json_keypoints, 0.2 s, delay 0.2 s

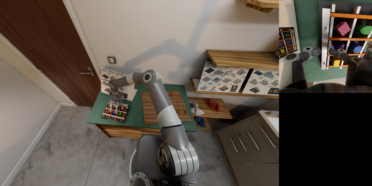R 518 443 916, -8 1 -100, -98 15 8, 21, tips 0 -25 158, 30 126 156, 0 20 160, -30 121 160. Base. Camera 14 164 1791, 60 6 -79, 9 -100 0
{"arm": {"points": [527.7, 442.4, 1035.2, 538.7, 440.2, 913.9, 497.9, 446.6, 917.2], "thumb": [0.0, -25.0, 158.1], "index": [30.3, 125.9, 155.6], "middle": [0.0, 19.7, 160.3], "ring": [-30.3, 121.1, 160.1]}, "base": [0.0, 0.0, 0.000]}

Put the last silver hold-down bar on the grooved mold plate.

{"arm": {"points": [515.1, 389.7, 1058.2, 528.3, 387.0, 936.6, 481.0, 394.3, 940.8], "thumb": [0.0, -26.7, 158.1], "index": [30.3, 124.9, 156.6], "middle": [0.0, 24.1, 160.3], "ring": [-30.3, 124.5, 157.1]}, "base": [0.1, 0.0, 0.000]}
